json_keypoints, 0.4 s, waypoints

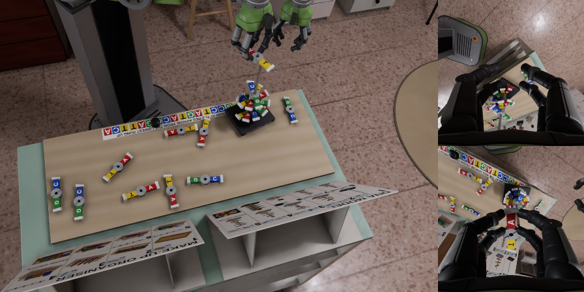R 500 68 311, 8 -3 -100, 8 100 -3, 18, tips 18 -16 146, 18 18 146, -18 17 146, -18 -18 146. L 494 282 192, 2 -4 -100, 93 36 0, 32, tips 18 24 146, 18 -24 146, -18 -24 147, -18 24 147. Base. Camera 907 -552 1063, -30 40 -87, 73 69 6
{"right": {"points": [490.9, 72.5, 430.7, 498.8, 49.6, 311.7, 501.9, 87.1, 310.6], "thumb": [18.3, -15.9, 145.9], "index": [18.4, 17.7, 145.9], "middle": [-18.4, 16.8, 146.3], "ring": [-18.4, -17.6, 146.1]}, "left": {"points": [491.8, 287.0, 311.6, 517.9, 291.0, 191.7, 469.4, 272.3, 191.8], "thumb": [18.0, 24.2, 146.3], "index": [18.4, -23.8, 146.1], "middle": [-18.4, -23.8, 146.5], "ring": [-18.4, 23.9, 146.6]}, "base": [0.0, 0.0, 0.000]}

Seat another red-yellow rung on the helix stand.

{"right": {"points": [499.1, 85.0, 421.3, 509.9, 72.1, 302.0, 508.7, 94.9, 301.6], "thumb": [18.7, -2.0, 139.7], "index": [18.4, -2.3, 137.9], "middle": [-18.4, -4.8, 136.8], "ring": [-18.4, 4.3, 136.5]}, "left": {"points": [491.9, 286.8, 311.6, 518.0, 290.8, 191.7, 469.4, 272.1, 191.8], "thumb": [18.0, 23.5, 146.3], "index": [18.4, -23.5, 146.0], "middle": [-18.4, -24.1, 146.5], "ring": [-18.4, 23.0, 146.5]}, "base": [0.0, -0.7, 0.001]}
